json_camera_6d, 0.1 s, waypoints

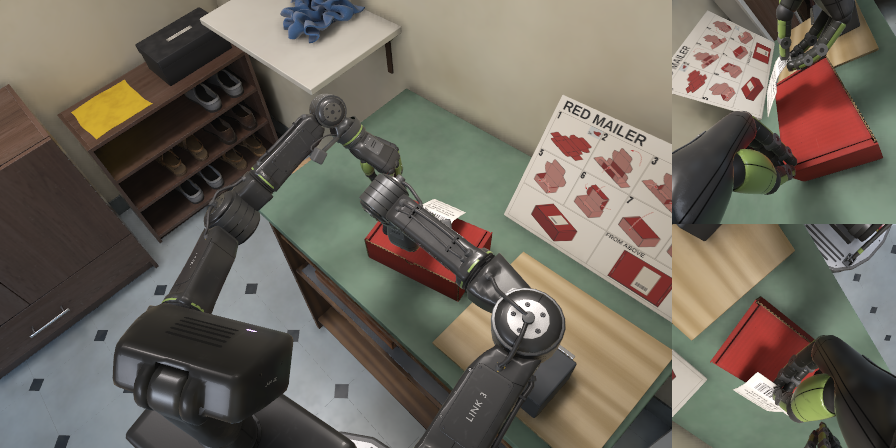R 188 -8 1035, 57 -32 75, -15 86 48, 0, tips 15 43 123, 21 54 125, 5 54 125, -12 49 122, -27 51 109. L 107 -82 1159, 18 59 79, -90 -22 38, 0, tips 15 -43 124, 22 -52 126, 4 -50 125, -13 -51 121, -28 -53 109. Base. Camera 1025, -17 -59 -79
{"right": {"position": [0.188, -0.008, 1.035], "rotation": [0.804, 0.390, -0.448, -0.151, 0.863, 0.481], "gripper": 0.000, "thumb": [0.015, 0.043, 0.123], "index": [0.021, 0.054, 0.125], "middle": [0.005, 0.054, 0.125], "ring": [-0.012, 0.049, 0.122], "little": [-0.027, 0.051, 0.109]}, "left": {"position": [0.107, -0.082, 1.159], "rotation": [-0.398, 0.775, -0.492, -0.899, -0.223, 0.376], "gripper": 0.000, "thumb": [0.015, -0.043, 0.124], "index": [0.022, -0.052, 0.126], "middle": [0.004, -0.050, 0.125], "ring": [-0.013, -0.051, 0.121], "little": [-0.028, -0.053, 0.109]}, "base": [0.000, 0.000, 0.000]}

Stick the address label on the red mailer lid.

{"right": {"position": [0.188, -0.008, 1.036], "rotation": [0.802, 0.396, -0.448, -0.155, 0.862, 0.483], "gripper": 0.000, "thumb": [0.017, 0.052, 0.120], "index": [0.020, 0.048, 0.123], "middle": [0.005, 0.050, 0.123], "ring": [-0.012, 0.049, 0.122], "little": [-0.027, 0.051, 0.109]}, "left": {"position": [0.107, -0.081, 1.159], "rotation": [-0.398, 0.775, -0.492, -0.900, -0.224, 0.375], "gripper": 0.000, "thumb": [0.016, -0.047, 0.123], "index": [0.021, -0.049, 0.125], "middle": [0.004, -0.049, 0.124], "ring": [-0.013, -0.052, 0.121], "little": [-0.028, -0.053, 0.109]}, "base": [0.000, 0.000, 0.000]}
